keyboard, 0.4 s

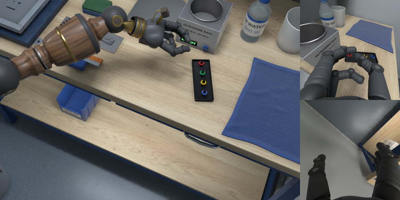R 313 841 84, 0 100 0, -35 0 94, 126, tips 0 -75 145, 23 74 147, 0 74 147, -23 74 147. L 138 861 726, 90 43 1, 1 0 -100, 20, tips 0 18 145, 23 5 136, 0 -19 147, -23 22 97. Camera 976, 3 86 52, 100 -4 0

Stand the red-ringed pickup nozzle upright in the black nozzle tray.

L> a2 r1 x1
